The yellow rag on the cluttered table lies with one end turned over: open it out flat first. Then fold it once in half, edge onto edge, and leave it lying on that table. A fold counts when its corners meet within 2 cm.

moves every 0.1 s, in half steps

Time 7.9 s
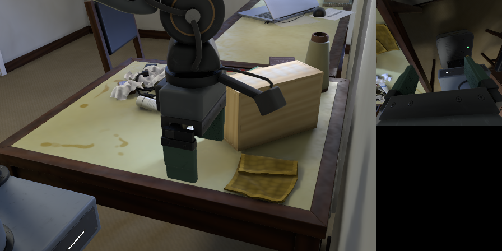C528 R500572365499600500463500407094e421494363

R500500500500500500495
R507506521
R520514553500500500489
R530524578
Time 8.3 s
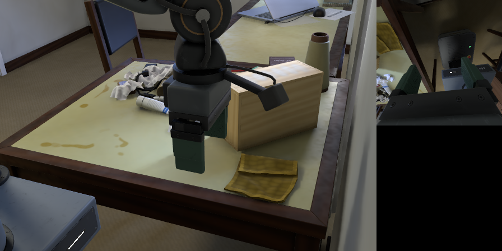C528 R503575373499600500462500407083e423495364

R535530591500502500494
R535534596
R535536596501500498494
R535540596
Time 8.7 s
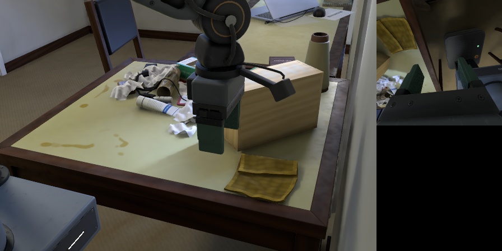C528 R510582393500600499462499408071e434498370

R536544594503502499493
R535550591
R532556588500500500496
R528558577
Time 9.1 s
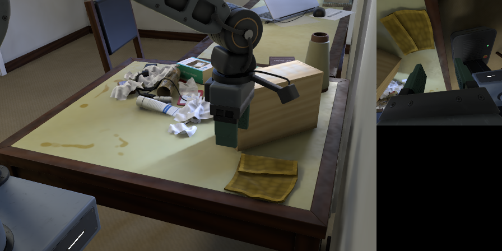C528 R517594413499600499461499408060e446506380

R524556564501500498500
R516538539
R507516517
hold
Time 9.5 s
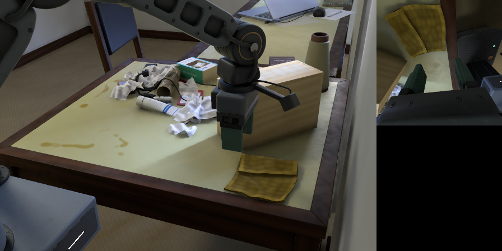C528 R520600420500600499461499408060e453512386

hold
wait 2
R509520487500502500476
R519542476499502502500
R523558471497502501500
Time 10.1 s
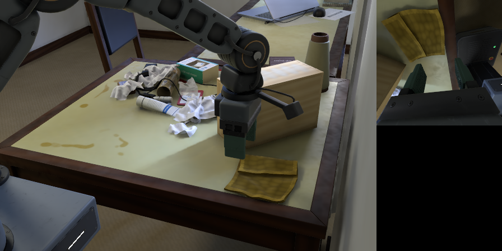C528 R522605418499600499460499408060e455514385

R523566471497504501500
R522572475497504501500
R517574479497502501500
R512564486
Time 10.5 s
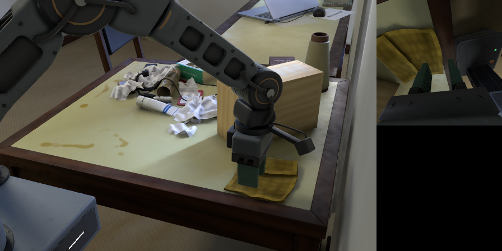C528 R526620413498600497458497409036e463522386

R506552492
R504540497
R501528498500500500491
R502516501
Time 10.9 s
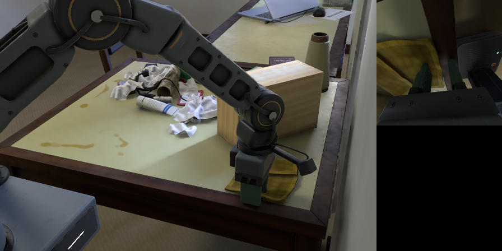C528 R527628412499600498458497409036e466526387

R501516503497500501482
R502516505
R500516504496502503484
R500516504
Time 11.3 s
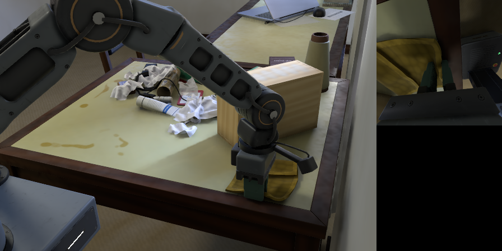C528 R528628413500600498458498409010e467527388

R500516504498500504495
R501516507
R499516506
R499516506497500501500
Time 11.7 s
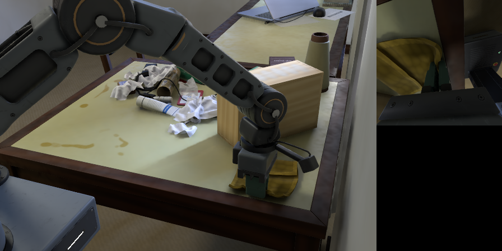C528 R529628414499600498458497409004e467528388

hold
R497516501499500502490
R497516501
hold
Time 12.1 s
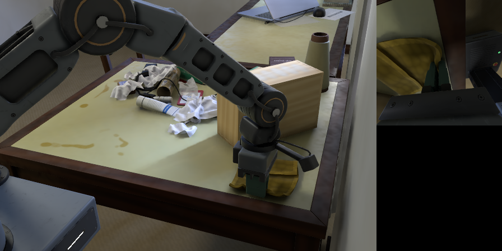C528 R529628415499600497458497409004e467528388

R497512501
R497492505
R497468510500498500500
R500438513498490499500
R499418515498478499500
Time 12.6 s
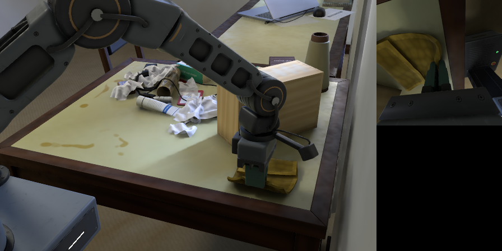C528 R529621417499600497461497408004e465525388

R500416518496460500500
R499420520496446500500
R497422523496440500500
R496422525496440498500
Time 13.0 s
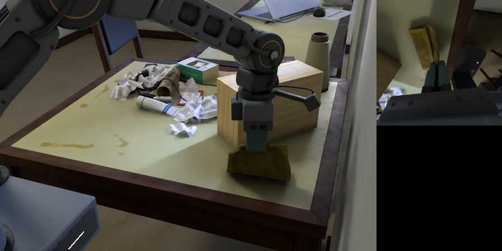C528 R529603421501600494497494400004e459519389

R495424529496440498500
R492424529495440497500
R483428534495440497500
R472438537496440500500
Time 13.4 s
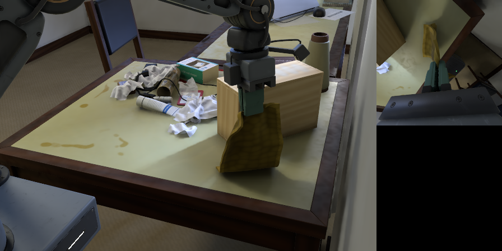C528 R526587428506600493541491409004e453514389

R458464539496440500500
R443494538496440500500
R436522533496440498500
R437542527496440498500
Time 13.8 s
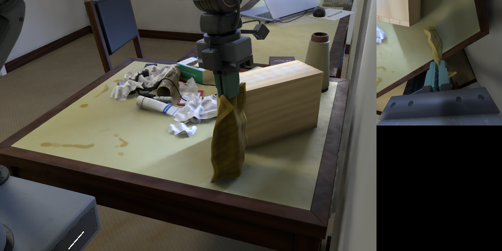C528 R515584436511599493577488437004e445509391

R438556520496448498500
R438564520498460499500
R439570523499478502500
R440576526
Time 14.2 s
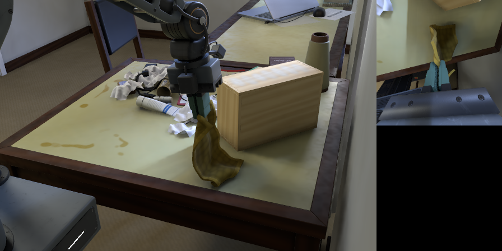C528 R501598440513599495592486463004e440507393

R442580527500500500500
R444580526
R445576524
R451570522
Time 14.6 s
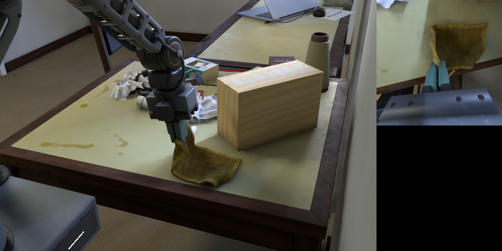C528 R489615446513599495592486462004e440510400

R458556517
R468542511500498500516
R481522506
R491506504
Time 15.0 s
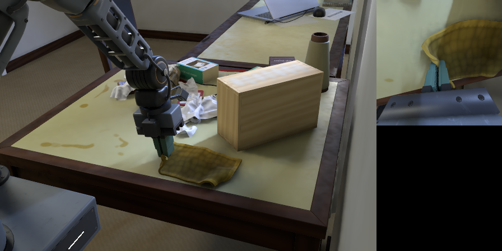C528 R481625448514599495592485463004e439513405

hold
hold
hold
hold
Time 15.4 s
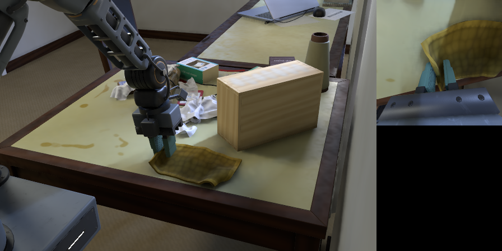C528 R481624449513599495592486463020e439513405

hold
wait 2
R501478498500500500504
R505452494499500502514
R513434484501500503500
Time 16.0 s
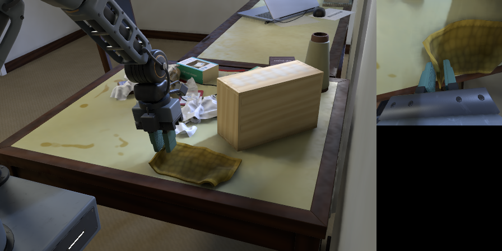C528 R482619448513599494592486463020e438511402

R525428472504502506525
R539432459504500509500
R548442448504500509514
R555454440502500510500
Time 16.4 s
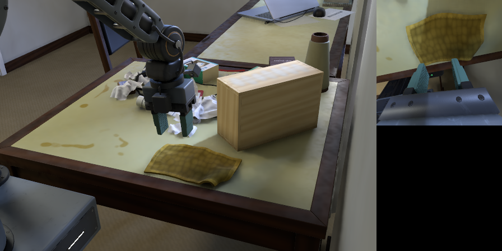C528 R489605440507600498592492462050e437505392

R558464438502500510500
R557476441503500508500
R548484450504500506500
R526494471
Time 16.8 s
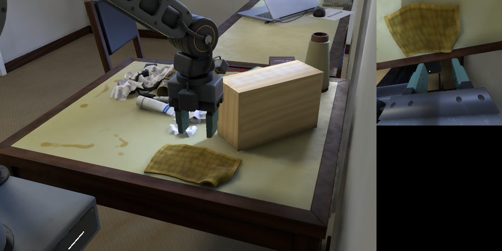C528 R501599427500600500593500462050e442505386

hold
hold
hold
R484508514500500500486
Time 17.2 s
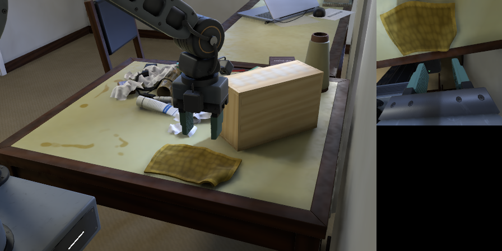C528 R502599426500600500593500462050e442505386

R468518529
R458526539501500503500
R453530544
R447538547501500503500
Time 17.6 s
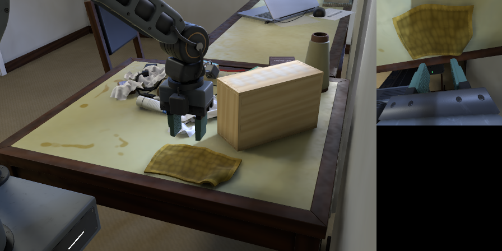C528 R494604434499600500593501462040e440506390

R443544552
R444550550501502503500
R448552545
R458552539504500502500
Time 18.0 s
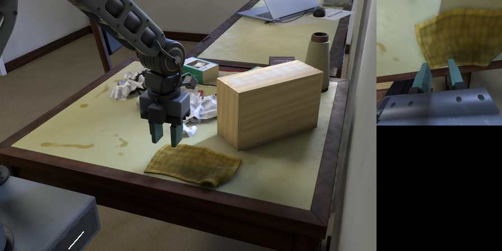C528 R482615444498600500592502462036e439509397

R467552530
R476548521
R485542512
R492532507
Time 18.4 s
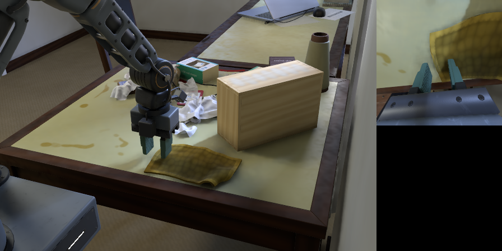C528 R476625450497600501592503462036e441513404

R498524504499500502491
R502512501
R504506497500500500482
R507506495
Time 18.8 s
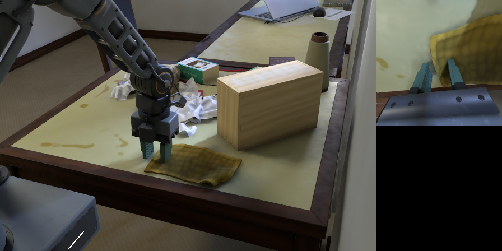C528 R476628450497600501592503462035e442515405

R510506494500500500474
R509506496
R507506495501500503491
R507506495501500503495
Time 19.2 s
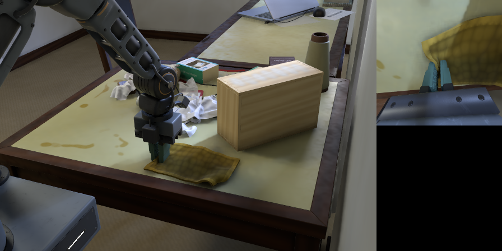C528 R478628449497600502592503462009e443515404

R509506496499500502495
R506506496500500500495
R502506496500500500500
hold
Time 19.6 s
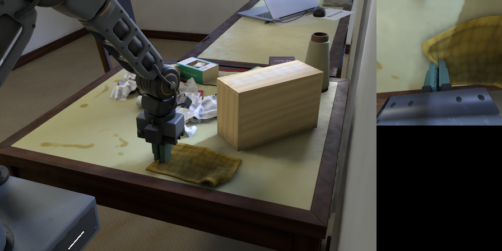C528 R479628449497600502592503462005e443515404

hold
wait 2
R493494501498500499500
R484484505496500494500
R478480509496500489500
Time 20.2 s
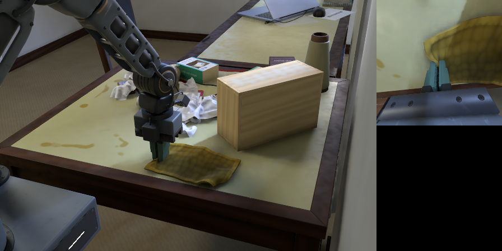C528 R477626449499600500592501462004e441514404

R472482511495500488500
R471488512493500487490
R470496514493500487500
R471502512496500489500
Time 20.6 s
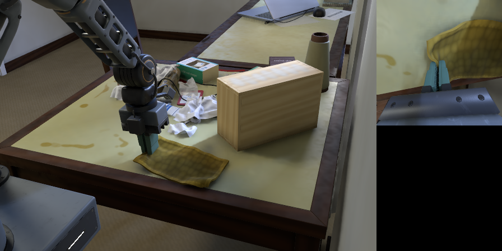C528 R471624452509600496592490462004e435512405

R472504511497500492500
R483502507
hold
hold
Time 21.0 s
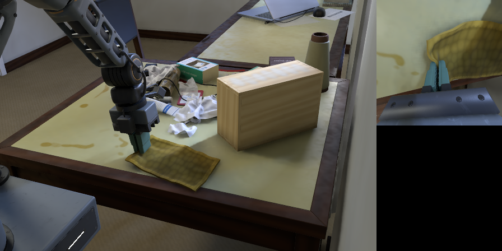C528 R467625453512599495592486462004e433512407

hold
hold
hold
R497498501501500498516
R495496502501500498518
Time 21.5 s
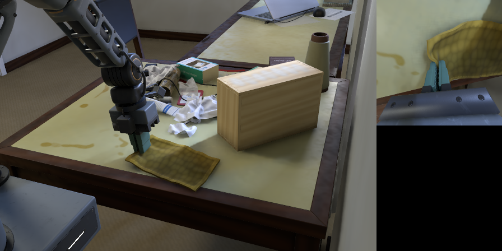C528 R467624453513599495591486462004e433512407

R496488500
R501478498498500499523
R505462494
R511446488501500503516
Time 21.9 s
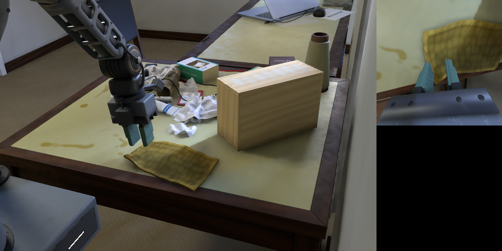C528 R467618453513599495591486462031e431509404

R520438474502500505500
R531436464503500508511
R541442454503500508500
R548452446503500508504
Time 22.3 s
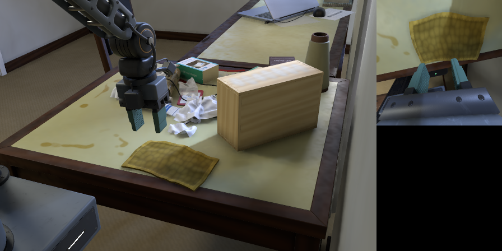C528 R475605444507600497592492462049e430503394

R550464440504500509500
R553472439504500509500
R549480442503500508500
R539486453502500505500
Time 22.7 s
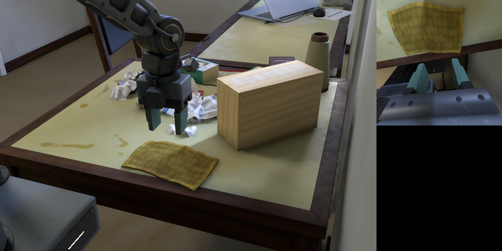C528 R485599433501600500592499462049e433501386

R522494473
hold
R500500500
R500500500
R503502499500500500486
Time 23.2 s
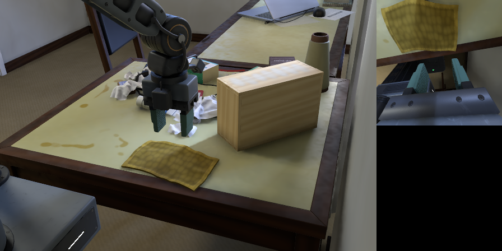C528 R488598430500600500592500462049e434501385

R517518502500504500500
R534538504500506500500
R546556505498506499500
R549566505498508499500
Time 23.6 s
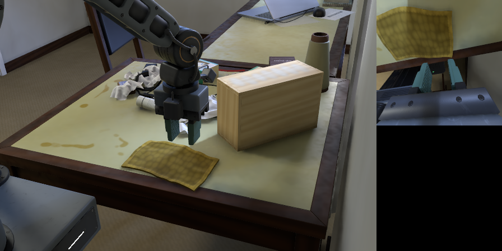C528 R494606430500600500591500459035e441505389

R543572504499510497500
R534574504499508497500
R523566503501506498500
R515556501
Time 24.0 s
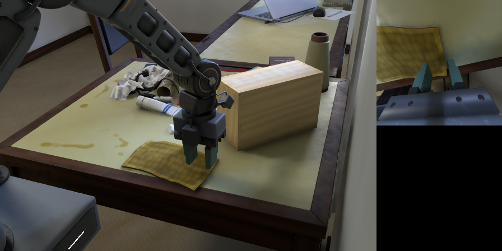C528 R502622431501600499588499453035e451515394

R507542499
R502530501500500500491
R499514502
R496504503501500498482
